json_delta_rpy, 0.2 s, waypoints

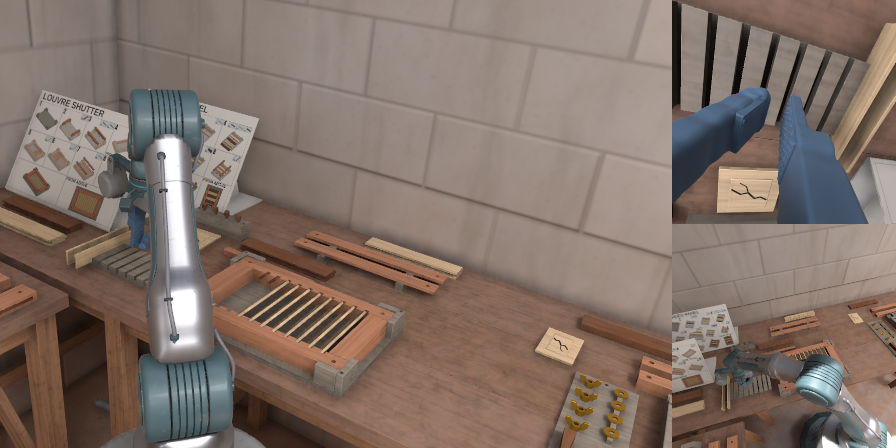R 551 331 73, 6 14 -99, 33 93 15, 14. Base. Camera -662 -289 761, 90 13 -42, 18 -98 10

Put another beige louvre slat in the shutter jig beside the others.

{"arm": {"position": {"x": 23.2, "y": 84.0, "z": -5.9}, "rotation": {"roll": -3.9, "pitch": 1.1, "yaw": 0.0}}, "base": {"forward": 0.1, "left": 0.0, "turn_left": 0.0}}
